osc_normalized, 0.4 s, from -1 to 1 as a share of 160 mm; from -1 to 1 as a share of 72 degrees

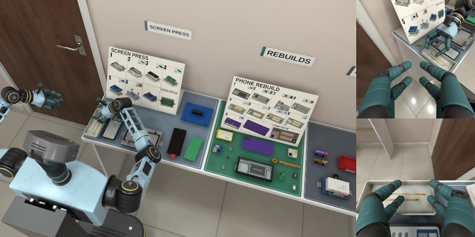R 530 139 48, 0 72 -70, 100 0 0, 54, tips 19 -35 131, 19 35 131, -19 33 131, -19 -32 131. L 478 314 169, 54 -54 -64, -71 -71 1, 15, tips 19 16 131, 19 -16 131, -19 -16 131, -19 16 131. Base. Camera -231 -473 1399, 53 12 -84, 27 -96 3

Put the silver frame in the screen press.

[-0.003, 0.000, 0.160, -0.001, 0.001, -0.007, 0.08, 0.000, 0.007, -0.002, 0.000, -0.010, -0.002, 0.000, 0.000, 0.000, 0.000, 0.000, 0.000, 0.000, 0.000, 0.000, 0.000, 0.000, 0.000, 0.73, 0.000, 0.000, 0.000, 0.000, 0.000, 0.000, 0.000, 0.000, 0.000, 0.000, 0.000, 0.000, 0.000, 0.000, 0.000]
